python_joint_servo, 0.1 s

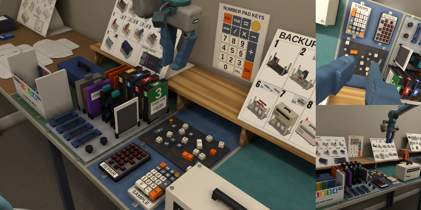R joints -15 19 97 7 62 7, 536 167 374, 0 12 -99, -8 99 12, 21. Torso joints 254. Base. Camera 97 -331 699, 52 64 -57, 78 -63 0
arm.servo_j([-0.266, 0.331, 1.696, 0.128, 1.088, 0.126])
arm.gripper.move(0.021)
torso.move(0.254)
base.move(0.000, 0.000, 0.000)

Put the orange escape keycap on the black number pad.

arm.servo_j([-0.268, 0.321, 1.706, 0.127, 1.087, 0.129])
base.move(0.025, 0.013, 0.000)
